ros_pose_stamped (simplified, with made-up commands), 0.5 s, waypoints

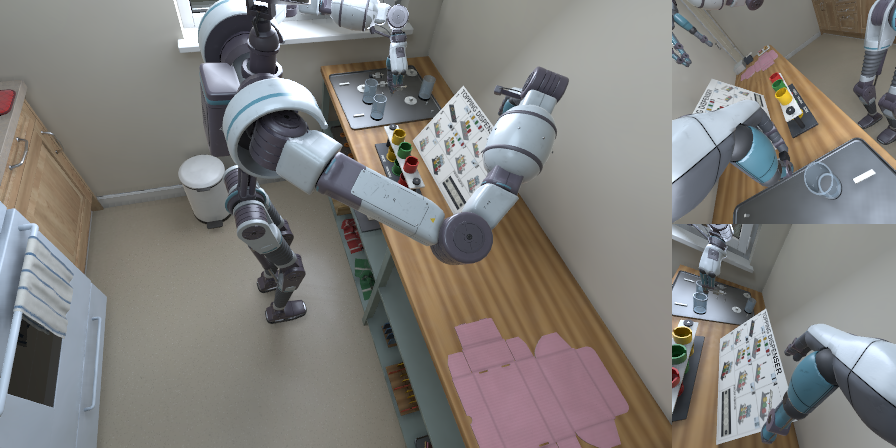R 724 -194 1231, 1 -1 -100, 64 77 0, 119, tips 21 -14 152, 30 130 154, 6 130 155. L 614 313 1033, 1 1 -100, 8 100 1, 4, tips 21 -41 153, 24 -76 154, 9 -55 79. Base. Camera -134 -870 2012, 24 51 -83, 94 -34 7
right_pose: {position: {x: 0.7236, y: -0.1940, z: 1.2314}, orientation: {x: 0.338, y: 0.941, z: -0.001, w: 0.005}}
right_gripper: {position: 0.1190}
right_thumb: {thumb_x: 0.0213, thumb_y: -0.0136, thumb_z: 0.1519}
right_index: {index_x: 0.0299, index_y: 0.1296, index_z: 0.1536}
right_middle: {middle_x: 0.0058, middle_y: 0.1303, middle_z: 0.1545}
left_pose: {position: {x: 0.6141, y: 0.3130, z: 1.0332}, orientation: {x: 0.041, y: 0.999, z: 0.005, w: 0.004}}
left_gripper: {position: 0.0039}
left_thumb: {thumb_x: 0.0212, thumb_y: -0.0411, thumb_z: 0.1528}
left_index: {index_x: 0.0237, index_y: -0.0759, index_z: 0.1544}
left_middle: {middle_x: 0.0087, middle_y: -0.0550, middle_z: 0.0793}
base: {forward: 0.0000, left: 0.0000, turn_left: 0.000}

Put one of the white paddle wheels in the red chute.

right_pose: {position: {x: 0.7236, y: -0.1941, z: 1.2298}, orientation: {x: 0.338, y: 0.941, z: -0.002, w: 0.004}}
right_thumb: {thumb_x: 0.0212, thumb_y: -0.0135, thumb_z: 0.1519}
right_index: {index_x: 0.0300, index_y: 0.1295, index_z: 0.1536}
left_pose: {position: {x: 0.5541, y: 0.1203, z: 1.0487}, orientation: {x: 0.049, y: 0.999, z: -0.001, w: -0.001}}
left_gripper: {position: 0.0000}
left_thumb: {thumb_x: 0.0237, thumb_y: -0.0571, thumb_z: 0.1479}
left_index: {index_x: 0.0257, index_y: -0.0615, index_z: 0.1499}
left_middle: {middle_x: 0.0086, middle_y: -0.0550, middle_z: 0.0792}
base: {forward: -0.0002, left: 0.0000, turn_left: 0.000}
